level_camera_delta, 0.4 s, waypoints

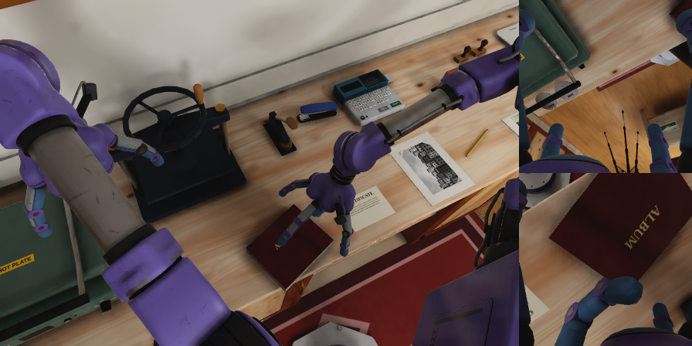R 151 902 369, -28 92 -28, -67 3 75, 195, tips 0 -117 176, 140 0 161, 0 122 173, 26 0 113. L -280 545 279, 0 100 1, 77 0 64, 195, tips 0 110 179, 110 0 179, 0 -110 179, -110 0 179. Camera 979, 0 86 51, 100 0 0

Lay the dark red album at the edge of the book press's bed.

R505509506500500500500i500500500m500499500r500500500 L500500499
